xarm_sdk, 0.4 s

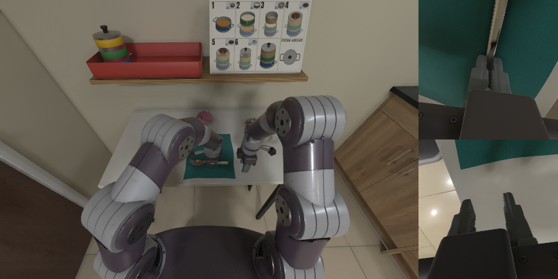R 414 -164 66, 1 0 -100, 100 0 1, 38. L 462 -13 30, 24 0 -97, -97 0 -24, 7. Base. Head 0 48. Camera 21 -1 686, 67 0 -74, 0 -100 0
right.set_servo_cartesian([414.1, -164.4, 65.8, 179.6, -0.2, 89.7])
right.set_gripper_position(348)
left.set_servo_cartesian([461.6, -12.9, 30.3, -166.4, 0.1, -90.0])
left.set_gripper_position(63)
base.move(0.0, 0.0, 0.0)
head.move(-0.1, 48.0)

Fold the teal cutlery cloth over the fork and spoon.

right.set_servo_cartesian([414.0, -164.5, 65.8, 179.6, -0.2, 89.7])
left.set_servo_cartesian([461.4, -13.3, 30.4, -166.3, 0.1, -90.0])
left.set_gripper_position(198)
